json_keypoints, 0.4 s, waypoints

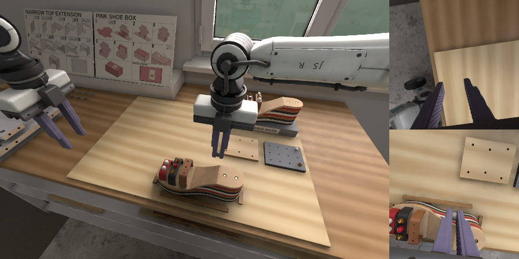R 437 2 118, 0 -1 -100, -6 -100 1, 8. L 387 399 151, 0 0 -100, 100 -6 0, 40. Base. Camera 150 15 480, 70 13 -70, 19 -98 0
{"right": {"points": [437.4, 3.5, 237.5, 438.1, 16.6, 117.4, 436.5, -11.6, 117.7]}, "left": {"points": [387.1, 398.8, 271.1, 416.8, 397.3, 151.1, 357.3, 400.7, 151.1]}, "base": [0.0, 0.0, 0.000]}

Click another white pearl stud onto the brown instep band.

{"right": {"points": [408.9, 76.5, 241.0, 408.9, 86.7, 121.0, 407.8, 66.6, 121.0]}, "left": {"points": [387.2, 398.9, 271.5, 417.0, 397.1, 151.5, 357.5, 400.4, 151.5]}, "base": [-0.3, 0.0, 0.000]}
